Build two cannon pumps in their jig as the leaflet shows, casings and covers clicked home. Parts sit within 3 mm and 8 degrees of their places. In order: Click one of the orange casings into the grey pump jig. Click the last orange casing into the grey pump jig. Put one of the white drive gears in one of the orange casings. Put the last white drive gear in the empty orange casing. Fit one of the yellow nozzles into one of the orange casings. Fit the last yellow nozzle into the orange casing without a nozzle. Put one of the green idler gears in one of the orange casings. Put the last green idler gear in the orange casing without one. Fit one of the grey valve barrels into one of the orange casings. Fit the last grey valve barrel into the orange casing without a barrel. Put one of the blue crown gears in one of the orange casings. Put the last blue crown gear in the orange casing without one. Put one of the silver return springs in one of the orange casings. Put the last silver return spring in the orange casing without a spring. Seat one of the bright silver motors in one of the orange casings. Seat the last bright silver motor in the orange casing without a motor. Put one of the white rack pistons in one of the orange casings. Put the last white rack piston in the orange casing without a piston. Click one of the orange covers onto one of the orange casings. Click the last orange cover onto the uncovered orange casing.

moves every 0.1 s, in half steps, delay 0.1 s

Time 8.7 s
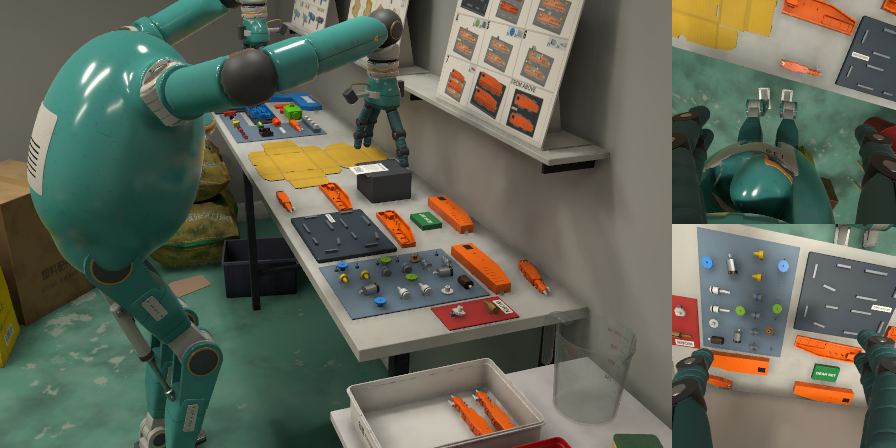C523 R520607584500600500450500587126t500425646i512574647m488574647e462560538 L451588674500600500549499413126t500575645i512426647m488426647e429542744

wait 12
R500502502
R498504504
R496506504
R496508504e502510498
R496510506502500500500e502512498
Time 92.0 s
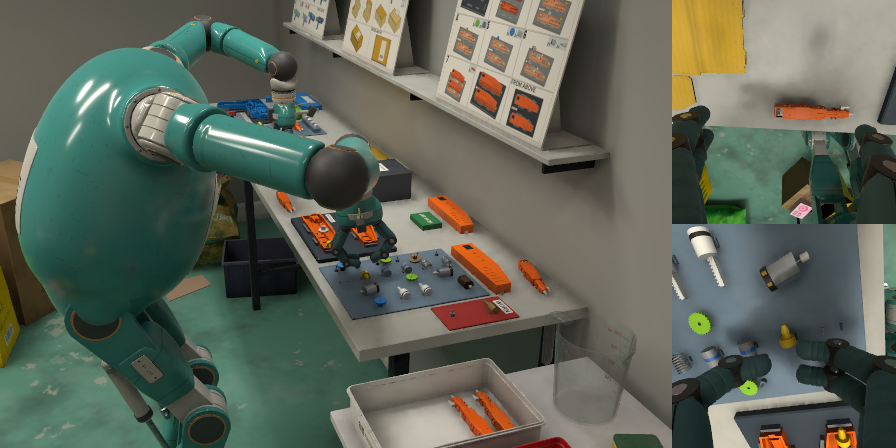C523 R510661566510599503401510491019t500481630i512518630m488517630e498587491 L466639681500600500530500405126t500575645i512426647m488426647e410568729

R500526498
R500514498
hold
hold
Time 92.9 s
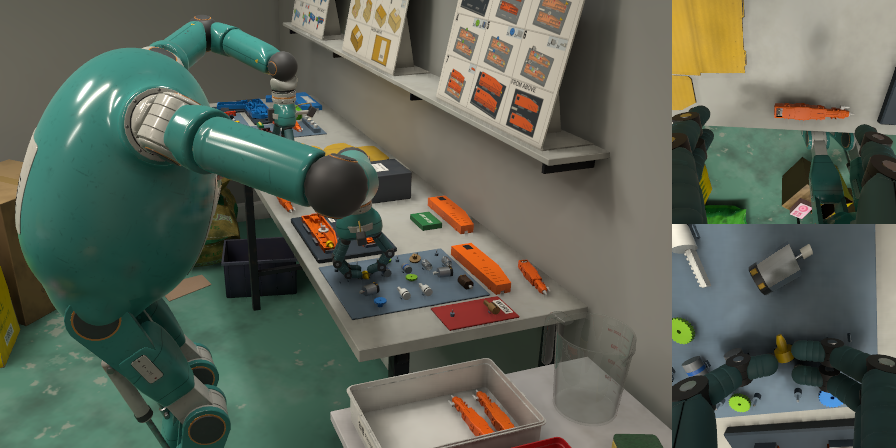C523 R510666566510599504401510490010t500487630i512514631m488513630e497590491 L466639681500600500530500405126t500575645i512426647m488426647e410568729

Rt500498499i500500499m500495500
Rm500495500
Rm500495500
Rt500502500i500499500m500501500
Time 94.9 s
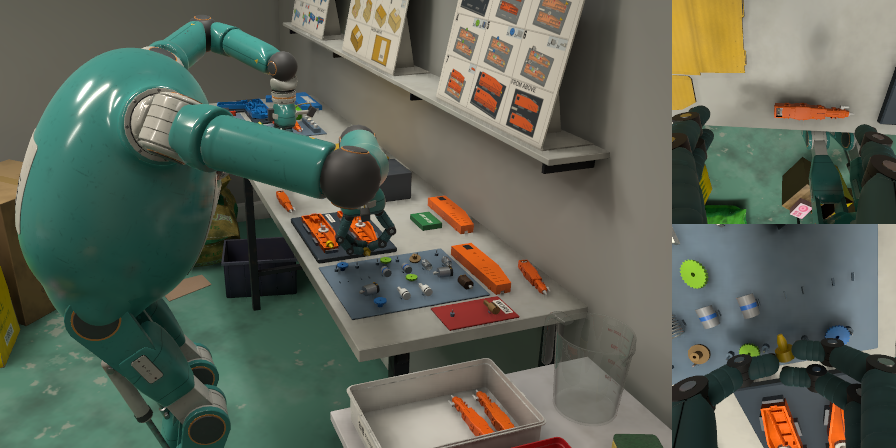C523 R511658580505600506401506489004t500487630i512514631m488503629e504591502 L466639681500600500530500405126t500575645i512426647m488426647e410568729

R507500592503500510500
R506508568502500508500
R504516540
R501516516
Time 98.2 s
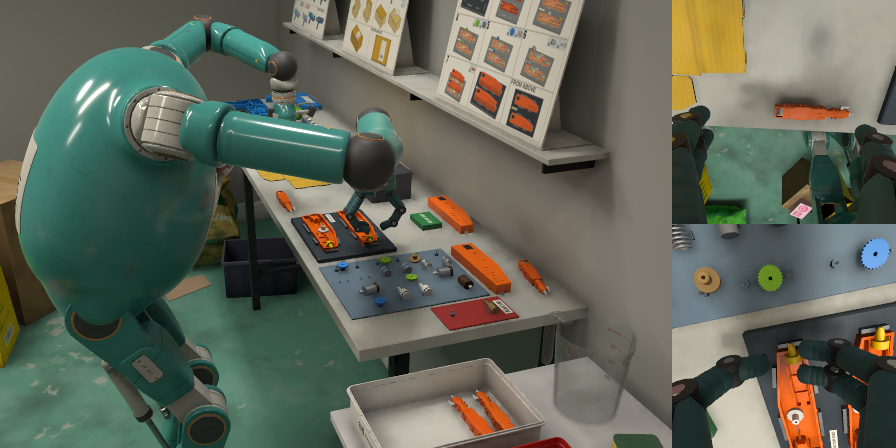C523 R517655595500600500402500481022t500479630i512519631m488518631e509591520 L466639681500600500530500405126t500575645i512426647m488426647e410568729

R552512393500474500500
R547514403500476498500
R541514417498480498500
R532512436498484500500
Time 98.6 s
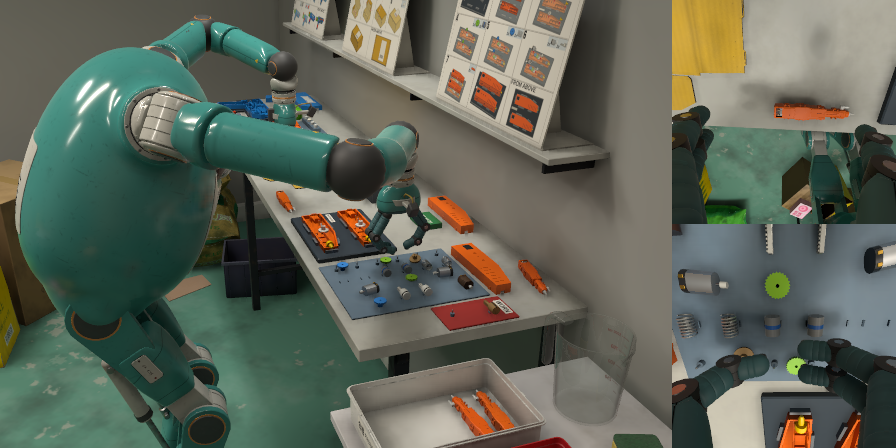C523 R528657573500600501407500463022t500479630i512519631m488519631e504588502 L466639681500600500530500405126t500575645i512426647m488426647e410568729

R521510455498490500500
R511506475500494500500
R504502492500498500500
hold
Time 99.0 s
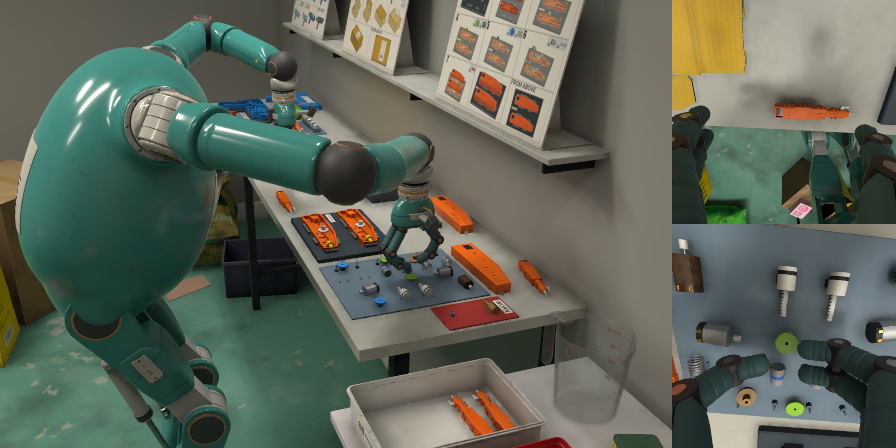C523 R533660562500600500411500455022t500479630i512519631m488519631e501587496 L466639681500600500530500405126t500575645i512426647m488426647e410568729

hold
hold
R500514500
R498528498500500502500
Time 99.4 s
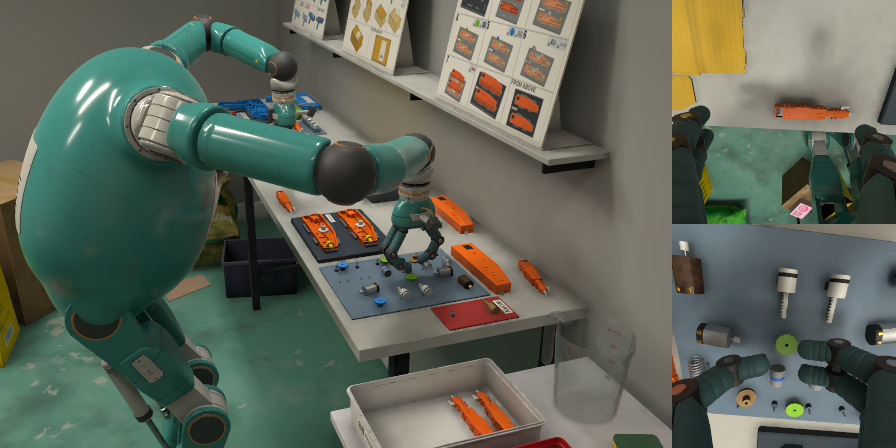C523 R533660562500600500411500455022t500479630i512519631m488519631e501587496 L466639681500600500530500405126t500575645i512426647m488426647e410568729

R498532498
R500526498
hold
R500504500
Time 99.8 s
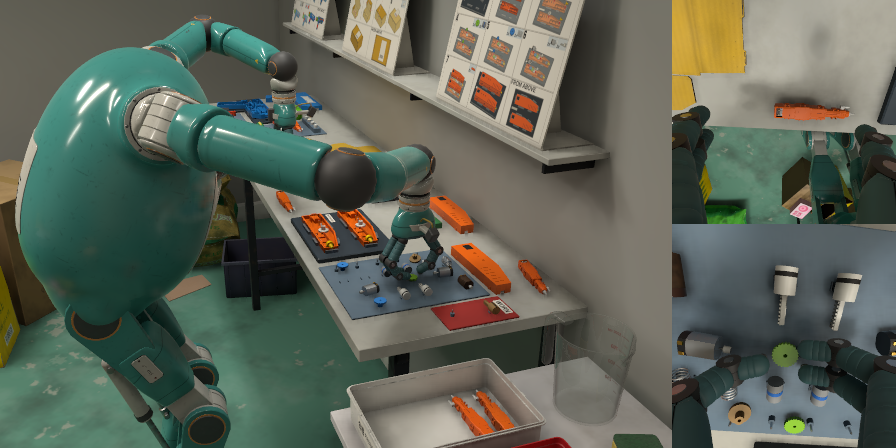C523 R533666562499600500411499455022t500479630i512519631m488519631e501590496 L466639681500600500530500405126t500575645i512426647m488426647e410568729

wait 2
Rt500506500i500495500m500495500
hold
Ri500494500m500495500
Rt500501500i500497500m500498500
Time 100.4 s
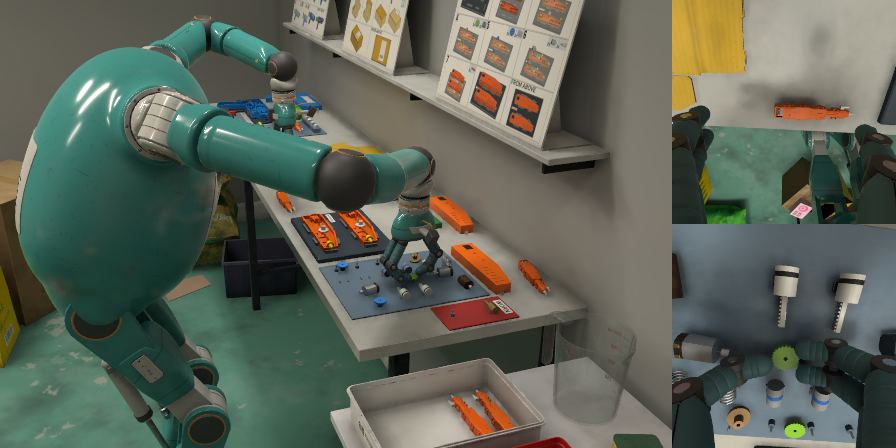C523 R533666562499600500411499455015t500483630i512516631m488516631e501590496 L466639681500600500530500405126t500575645i512426647m488426647e410568729

R502502500t500501498i500498498m500498499
Rt500502497i500497497m500498498
R500502500
Rt500504498i500497499m500497499
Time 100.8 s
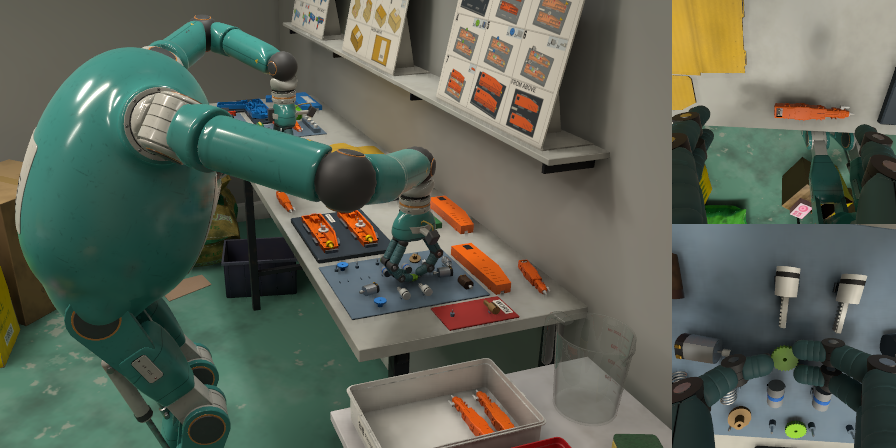C523 R533666562499600500411499455015t500483630i512515631m488515631e501590497 L466639681500600500530500405126t500575645i512426647m488426647e410568729

R500496500
R500490500
R498476502
R496460506e504474500
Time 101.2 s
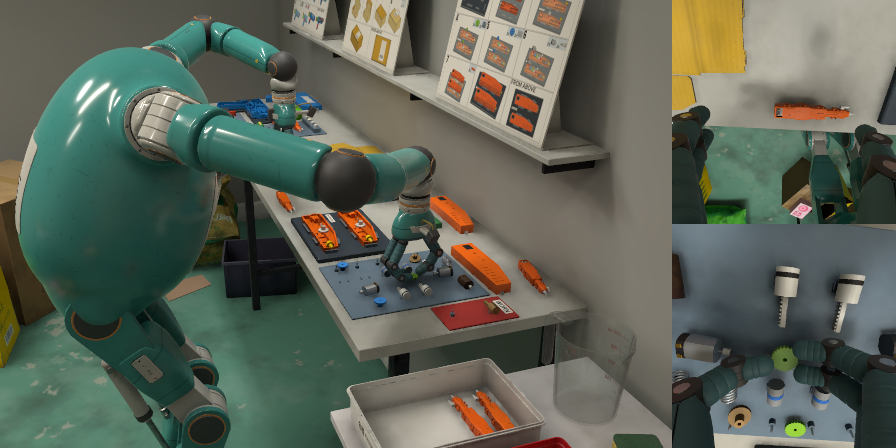C523 R533665562499600500411499455015t500483629i512515631m488515631e501590496 L466639681500600500530500405126t500575645i512426647m488426647e410568729

R490452529502502500500
R477454559502504500500
R469462586500506500500
R464476600500506500500
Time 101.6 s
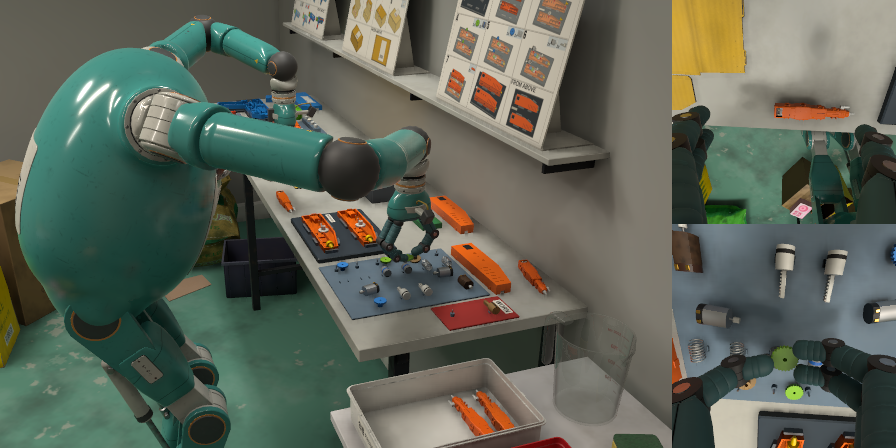C523 R530656568499600501410500456015t500483629i512515631m488515631e503586499 L466639681500600500530500405126t500575645i512426647m488426647e410568729

R462486606500506500500
R462494608500506500500
R460500608500508502500
R460504608500508502500e516510601
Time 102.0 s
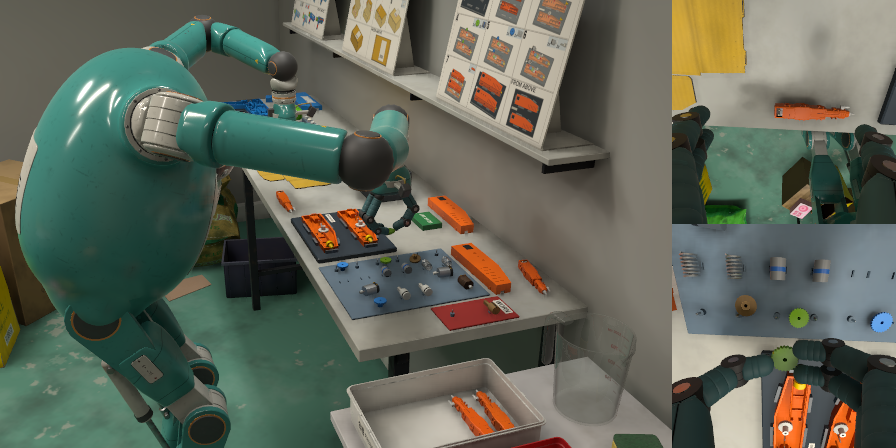C523 R522652591499600501408500460015t500483629i512515631m488515631e509589517 L466639681500600500530500405126t500575645i512426647m488426647e410568729

R460506608500506500500
R460510608500506500500
R464514598500506500500
R469514584500506500500
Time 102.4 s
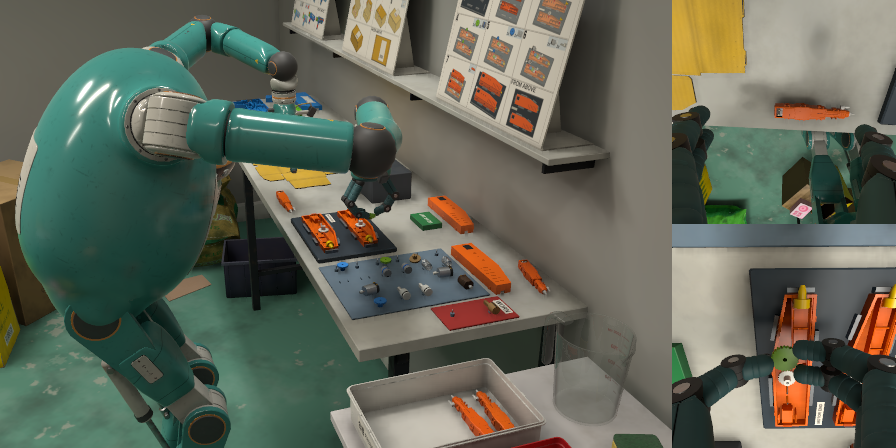C523 R513654615498600500406498465015t500483629i512515631m488515631e511592540 L466639681500600500530500405126t500575645i512426647m488426647e410568729

R475518562500506500500
R486522537
R495518516
hold
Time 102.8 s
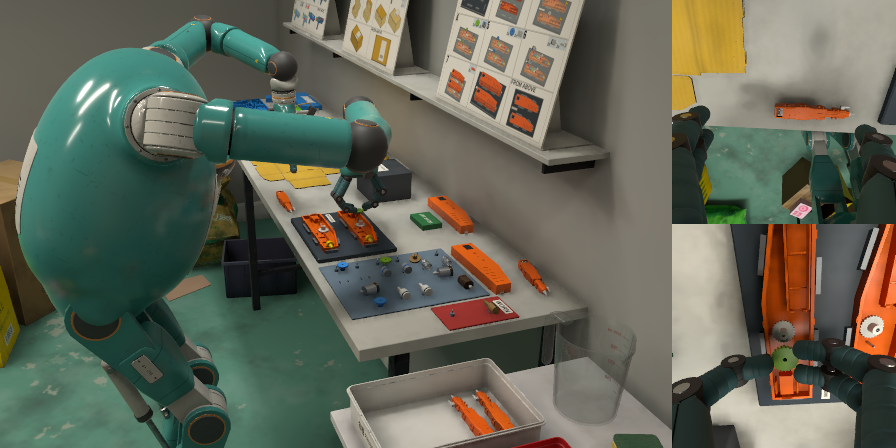C523 R508658629498600499405498469015t500483629i512515631m488515631e509595554 L466639681500600500530500405126t500575645i512426647m488426647e410568729

R500502500
hold
hold
R500502500
R500506498502500502500
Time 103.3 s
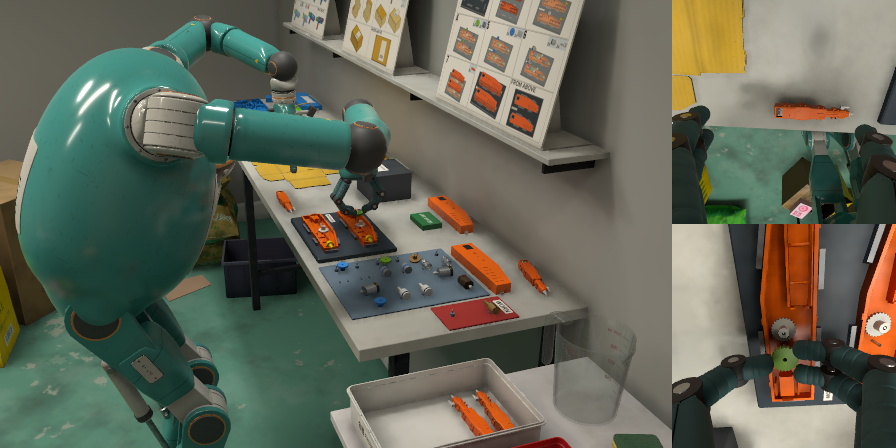C523 R508659629498600500405498469015t500483629i512515631m488515631e509595554 L466639681500600500530500405126t500575645i512426647m488426647e410568729

R500508498
hold
R500504500
R500508500
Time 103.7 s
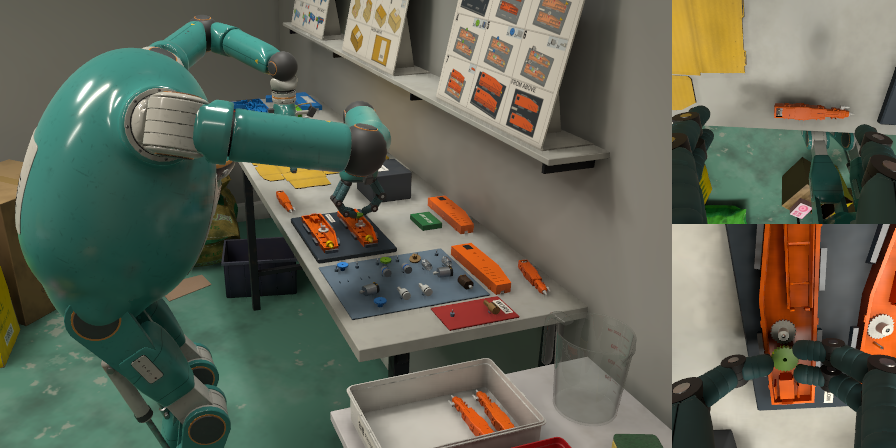C523 R508660629497600501405498469015t500483629i512515631m488515631e509596554 L466639681500600500530500405126t500575645i512426647m488426647e410568729

R500510500
R500510500
R500510500
R500508500
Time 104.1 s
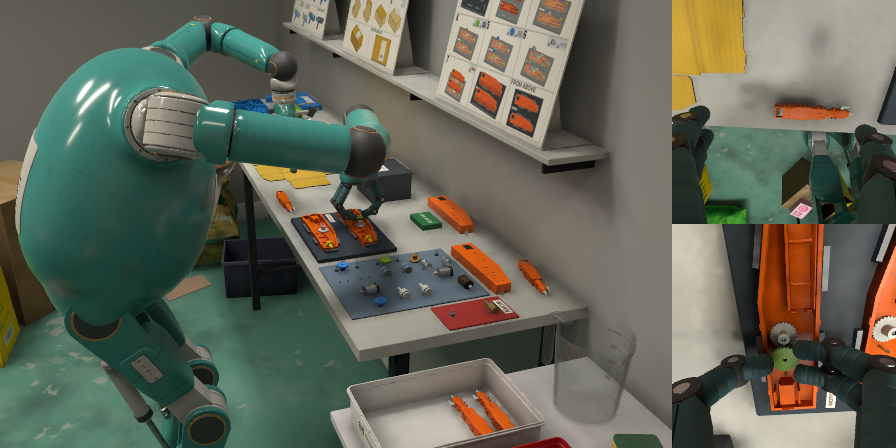C523 R508662629497600501405498469015t500483629i512515631m488515631e508597554 L466639681500600500530500405126t500575645i512426647m488426647e410568729

hold
Rt500503499i500496498m500496498
hold
hold
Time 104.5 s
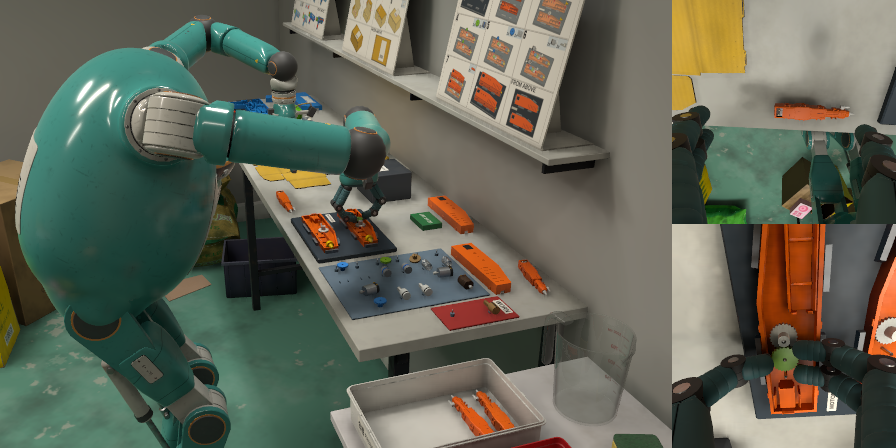C523 R508663629497600501405498469015t500483630i512515631m488515631e508598554 L466639681500600500530500405126t500575645i512426647m488426647e410568729

Rt500502499i500498499m500498499
Rt500500499i500501500m500501500
Rt500499500i500502500m500502500
Rt500497500i500503500m500503500
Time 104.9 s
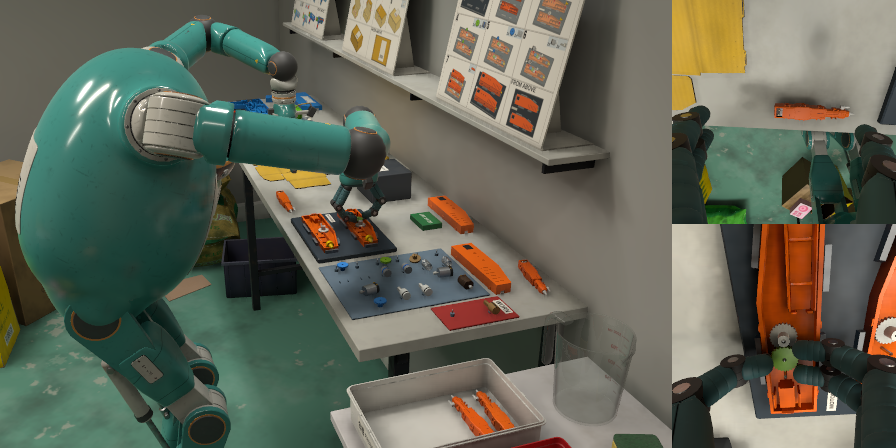C523 R508663629497600501405498469015t500483630i512515631m488515631e508598554 L466639681500600500530500405126t500575645i512426647m488426647e410568729

Ri500504500m500504500
hold
hold
hold
R500498500
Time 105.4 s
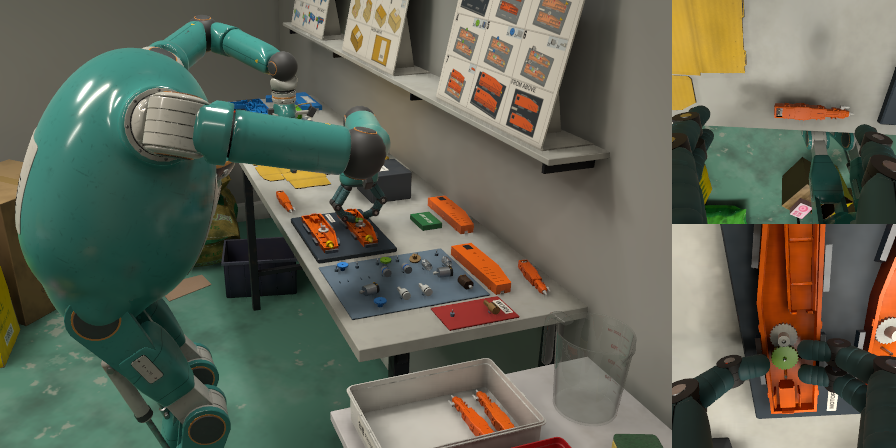C523 R508663629497600501405498469022t500480630i512519631m488519631e508598554 L466639681500600500530500405126t500575645i512426647m488426647e410568729

R500490500
R502480494500506500500
R505474482500518500500
R512474459500538500500
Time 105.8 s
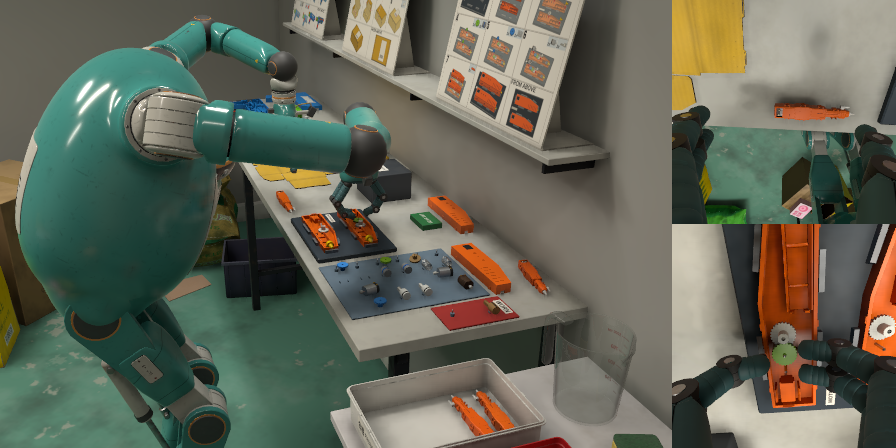C523 R508660628498600501404498472022t500480630i512519631m488519631e509597553 L466639681500600500530500405126t500575645i512426647m488426647e410568729

R520476433498562500500e512486435
R525482412498580498500e509488417
R527488404498590498500e503494408
R526496400498596500500e496500404
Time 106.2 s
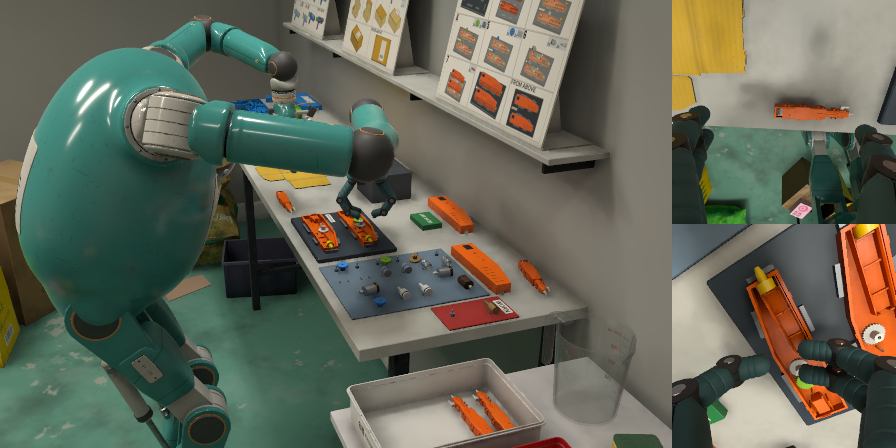C523 R513655613499600501402499521022t500480630i512519631m488519631e511594540 L466639681500600500530500405126t500575645i512426647m488426647e410568729

R526504400500598500500e491502404
R527510404500594500500
R525518410498586500500
R520522425498572500500
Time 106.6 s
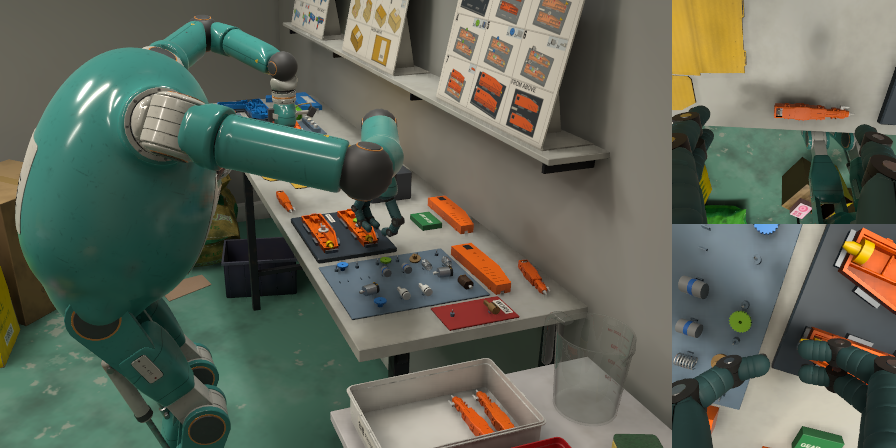C523 R519656591499600501440499580022t500480630i512519631m488519631e509594519 L466639681500600500530500405126t500575645i512426647m488426647e410568729

R513518447498552498500
R508512469500532498500
R503506488500514500500
hold
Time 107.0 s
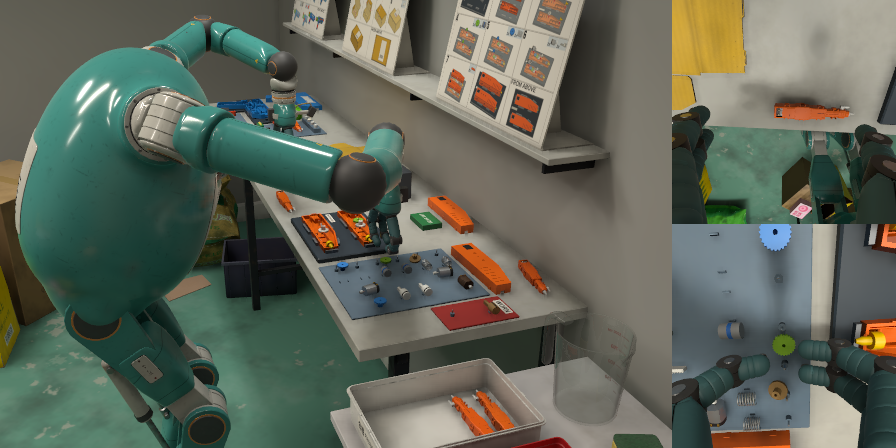C523 R521660581500600500471500596022t500480630i512519631m488519631e505596508 L466639681500600500530500405126t500575645i512426647m488426647e410568729

hold
R500514502
R500528502500498502500
R500530502
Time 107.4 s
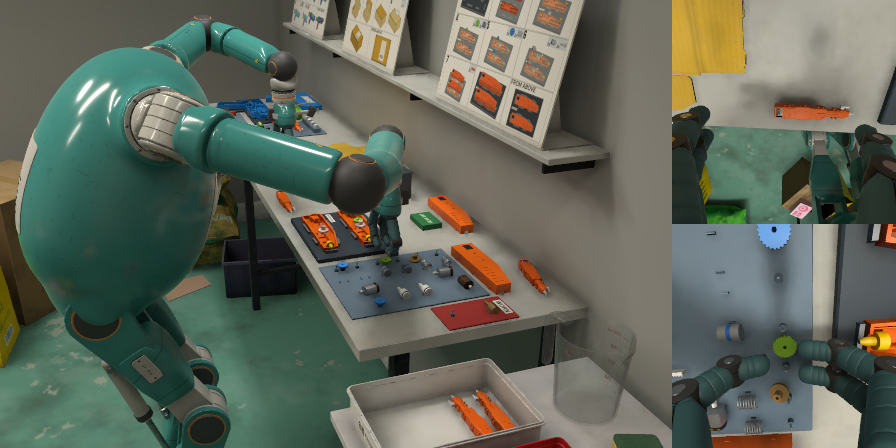C523 R521662582500600500471500596022t500480630i512519631m488519631e505596508 L466639681500600500530500405126t500575645i512426647m488426647e410568729

R500524502
R500514500
hold
hold
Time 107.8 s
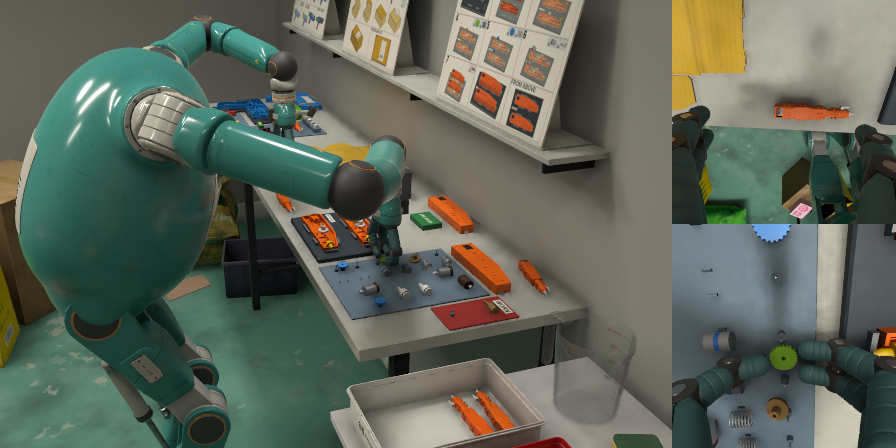C523 R521666582499600500470500596022t500480630i512519631m488519631e505599509 L466639681500600500530500405126t500575645i512426647m488426647e410568729

hold
Rt500507500i500495500m500495500
hold
Ri500495500m500495500
Rt500499499i500499499m500499499
Rt500501498i500498498m500498498
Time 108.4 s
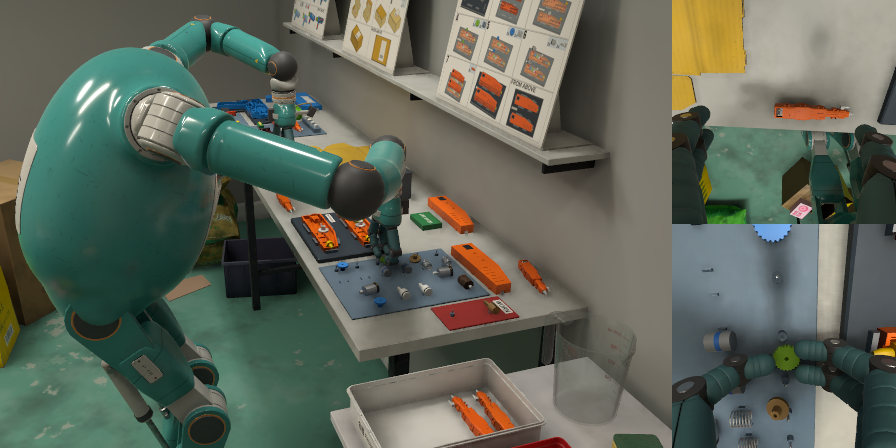C523 R521666582499600500470500596015t500484631i512516632m488516631e505599509 L466639681500600500530500405126t500575645i512426647m488426647e410568729

Rt500502497i500497498m500497498
Rt500503498m500498499
hold
R500496500
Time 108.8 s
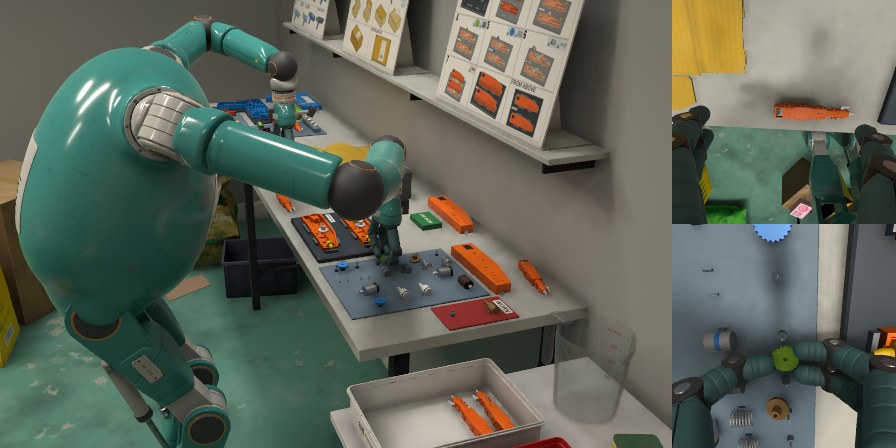C523 R521666582499600500470500596015t500483629i512516631m488516630e505599509 L466639681500600500530500405126t500575645i512426647m488426647e410568729

R500490500
R498480502500498500500
R494468506500494500500
R483462519500478500500
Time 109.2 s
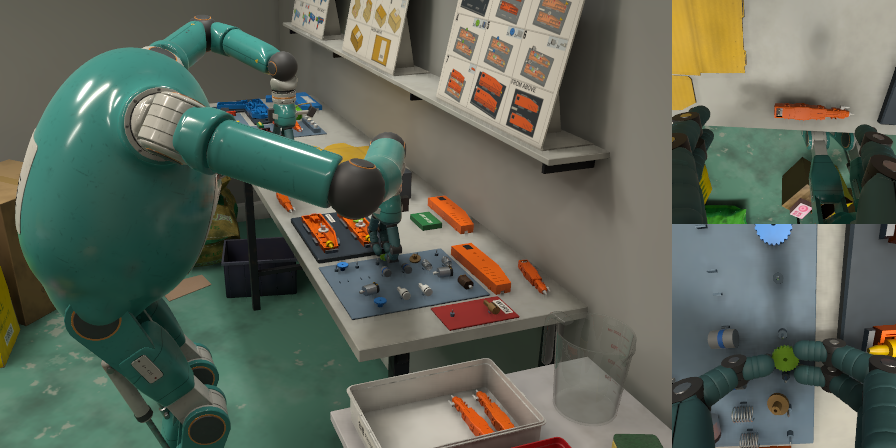C523 R521664582499600500470500595015t500483629i512515631m488516630e505598509 L466639681500600500530500405126t500575645i512426647m488426647e410568729

R466464536500456500500
R453470551500440500500
R447476559500432500500e517488549
R446484563500428500500
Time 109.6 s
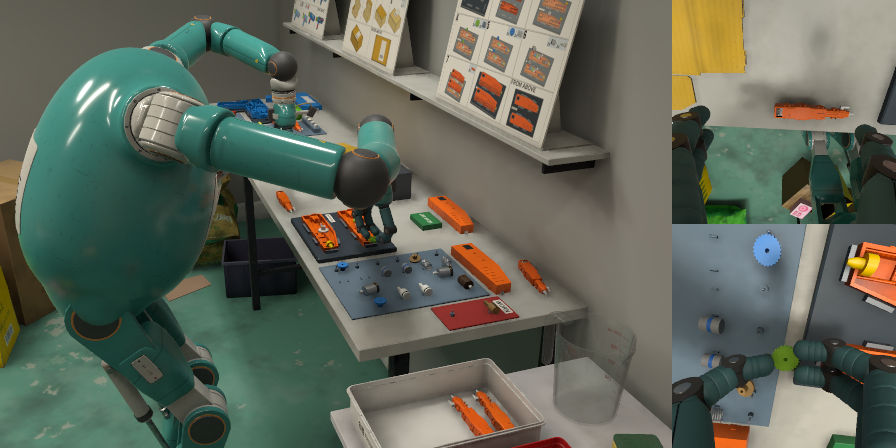C523 R514656589499600500444499583015t500483629i512516631m488516630e507595514 L466639681500600500530500405126t500575645i512426647m488426647e410568729

R448490565500428500500
R448494565500428500500
R448498565500428500500
R448504565500428500500
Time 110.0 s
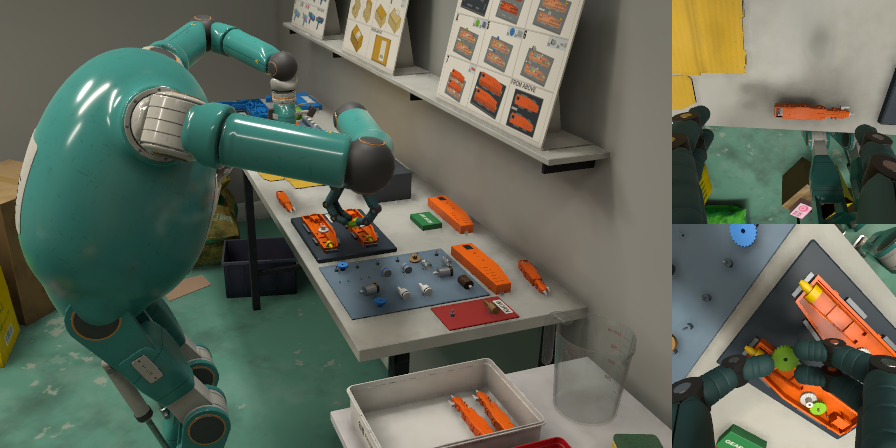C523 R503653603500600500409500541015t500483629i512516631m488516630e510594528 L466639681500600500530500405126t500575645i512426647m488426647e410568729

R448508565500430500500
R451512561500434500500
R457514553500442500500
R468516538500458500500
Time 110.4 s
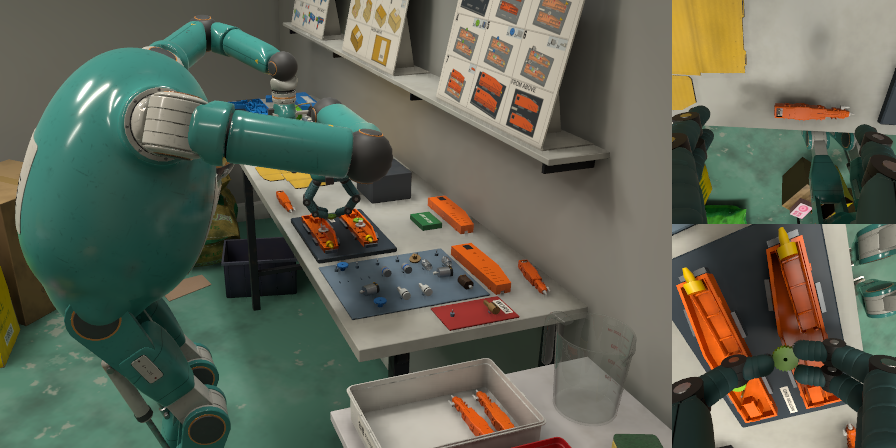C523 R491655616500600500401500489015t500483629i512516631m488516630e510596544 L466639681500600500530500405126t500575645i512426647m488426647e410568729

R483520521500476500500
R494518508500490500500
R498510502
hold
